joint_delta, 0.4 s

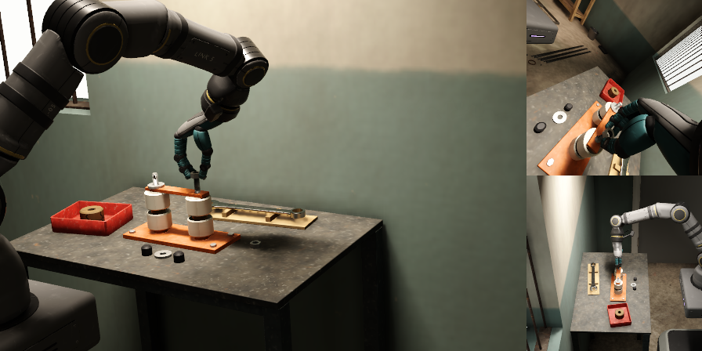R joints 38 38 29 79 19 75 -107, 503 -44 927, 0 0 -100, 5 100 0, 11, tips 13 27 104, 20 52 105, 5 50 105. Torso joints 492. Base. Camera -609 -860 1319, 82 50 -28, 51 -86 -6

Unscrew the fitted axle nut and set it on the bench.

R500496501497501506503489t500507498i499495498m500497499
